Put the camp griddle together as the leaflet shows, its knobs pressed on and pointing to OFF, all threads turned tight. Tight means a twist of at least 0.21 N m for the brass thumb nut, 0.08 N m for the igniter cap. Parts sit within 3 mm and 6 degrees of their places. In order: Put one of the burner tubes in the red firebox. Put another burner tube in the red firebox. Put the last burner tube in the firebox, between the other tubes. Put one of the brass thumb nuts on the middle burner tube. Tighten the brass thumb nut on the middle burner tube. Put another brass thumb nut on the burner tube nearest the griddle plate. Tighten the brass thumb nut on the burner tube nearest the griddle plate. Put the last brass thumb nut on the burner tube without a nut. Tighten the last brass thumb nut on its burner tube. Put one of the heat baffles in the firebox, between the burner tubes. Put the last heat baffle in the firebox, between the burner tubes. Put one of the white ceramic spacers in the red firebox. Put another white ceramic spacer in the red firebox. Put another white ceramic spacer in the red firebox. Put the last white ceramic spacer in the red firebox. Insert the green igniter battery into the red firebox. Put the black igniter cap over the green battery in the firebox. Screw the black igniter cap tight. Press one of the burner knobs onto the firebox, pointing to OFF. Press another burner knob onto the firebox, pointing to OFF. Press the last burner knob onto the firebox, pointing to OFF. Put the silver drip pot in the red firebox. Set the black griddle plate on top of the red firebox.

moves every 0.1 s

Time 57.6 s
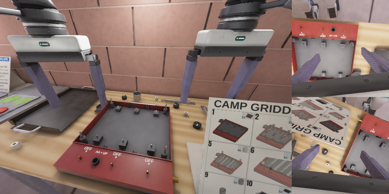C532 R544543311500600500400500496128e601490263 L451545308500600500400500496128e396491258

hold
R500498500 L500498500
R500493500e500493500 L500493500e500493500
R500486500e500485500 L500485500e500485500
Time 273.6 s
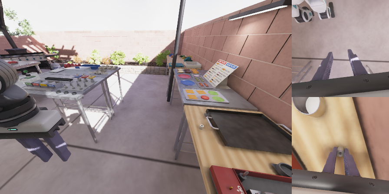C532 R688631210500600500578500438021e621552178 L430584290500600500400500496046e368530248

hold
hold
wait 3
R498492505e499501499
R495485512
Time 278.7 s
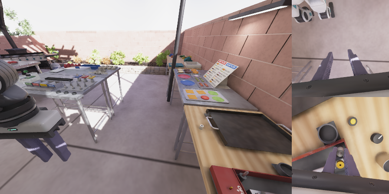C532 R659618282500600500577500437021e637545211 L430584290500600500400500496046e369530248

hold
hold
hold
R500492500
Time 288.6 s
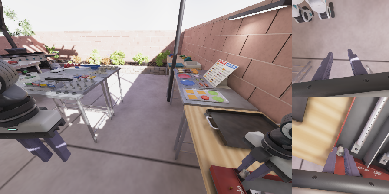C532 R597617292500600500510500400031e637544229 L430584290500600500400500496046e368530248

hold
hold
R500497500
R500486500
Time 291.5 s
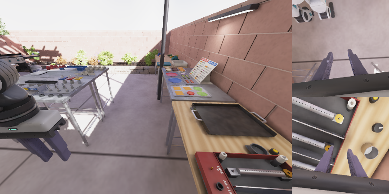C532 R652608271500600500599500517043e633544203 L430584290500600500400500496046e368530247

L501500500 B465502434
R500500499 B462502429
B461502428
B462503429
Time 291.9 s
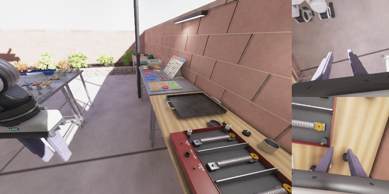C532 R652608271499600500599501516043e633544204 L430584290500600500400500496046e367530247

B464503433
B467502439
B473501448
R500500501 B479501460
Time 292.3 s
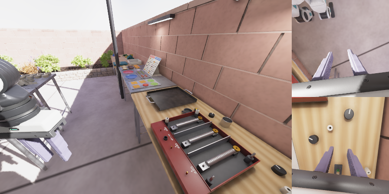C532 R652608271499600501599501516043e633545201 L430584290500600500400500496046e368530248

L499500501 B486501473
R499499502 B493500487
R499500502 L499501500
hold
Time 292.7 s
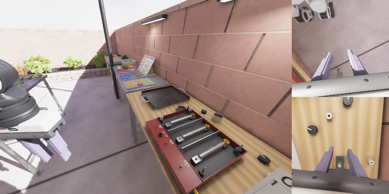C532 R652608271499600501599500517043e633544198 L430584290500600500400500496046e368530248

hold
hold
hold
hold
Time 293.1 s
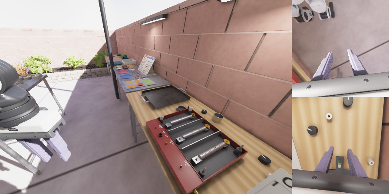C532 R652608271500600500599500517043e633544198 L430584290500600500400500496046e368530248

R505497499500494500500
R510495497500486500500
R517498496500477500500
R523502495500470500500
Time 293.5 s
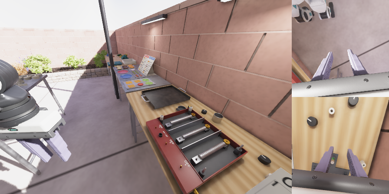C532 R658607270499600500591501542043e633544199 L430584290500600500400500496046e368530248

R527505494500466500500e502501503
R528507493500465499500e502502504
R529507493500464499500e503501505
R530507493500464500500e503499507
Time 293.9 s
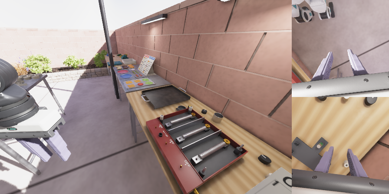C532 R670609267499600500557500582043e634544201 L430583290500600500400500496046e369530248

R529507493500464500500e503500508
R529507493500464499500e504500509
R529507493501464499500e503500511
R528507494500464499500e504500513
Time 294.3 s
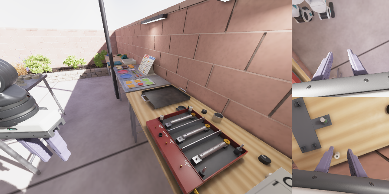C532 R683612264499600500507500600043e635544205 L430583290500600500400500496046e368529248

R527508493500465499500e504501514
R525509494500467499500e504501515
R519510496500475499500
R513511498500483499500
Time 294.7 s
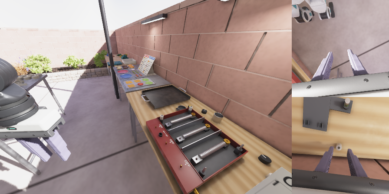C532 R693616262499600500464500593043e636544212 L430583290500600500400500496046e368529248

R507507499500491499500
hold
hold
hold
hold
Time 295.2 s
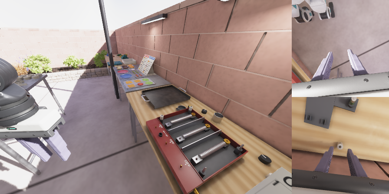C532 R694618261500600500460500592043e637544213 L430583290500600500400500496046e369529248

R499509499
R498518498
R499523498
R499523499
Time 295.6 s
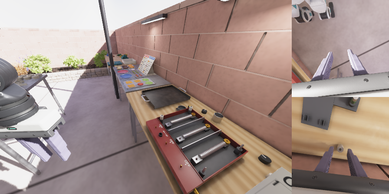C532 R693624261500600500460500592043e637544213 L430583290500600500400500496046e369529248

R499519500
R500514500
R501508500
hold
